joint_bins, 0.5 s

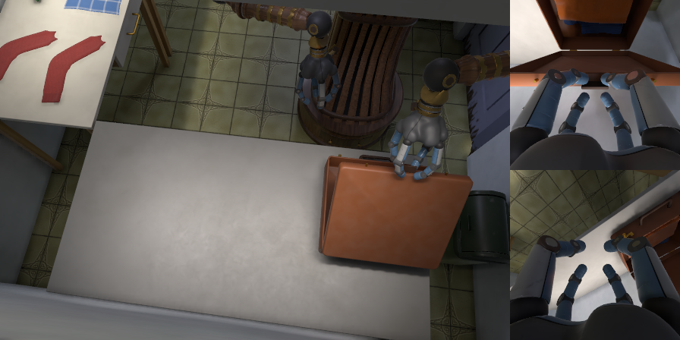R joints 79 70 -96 147 54 -86 51, 519 -250 199, 42 14 -90, 87 22 45, 55, tips 0 -37 179, 37 0 179, 0 37 179, -38 0 179. L joints 25 101 -86 95 68 -81 28, 838 12 408, 58 1 -82, -59 70 -41, 40, tips 0 29 179, 30 0 179, 0 -30 179, -30 0 179. Torso joints 346. Base. Camera 1275 -350 1477, -33 -7 -94, -14 99 -2

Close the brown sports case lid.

128 128 129 128 129 128 128 73 128 128 128 128 128 128 128 128 128 128 128 128 136 124 121 160 108 128 155 53 128 129 127 128 128 128 128 128 128 128 128 128 127 128 128 128
